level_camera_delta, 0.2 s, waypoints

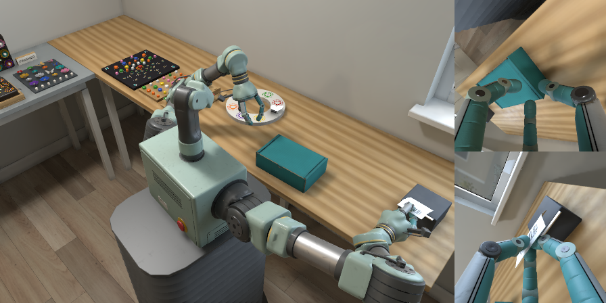R 519 895 728, 72 21 66, -16 98 -14, 0, tips 0 -8 146, 5 3 146, -5 3 146. L 73 872 1170, 27 91 -33, -57 42 70, 28, tips 0 22 147, 19 -11 146, -19 -11 146. Base. Camera 1032, -2 66 75, 100 3 0

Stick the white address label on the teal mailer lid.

R494464494496501503509t500515491i482490486m518490486 L499500500500500500501t500500500i500499500m500500500 B500500500
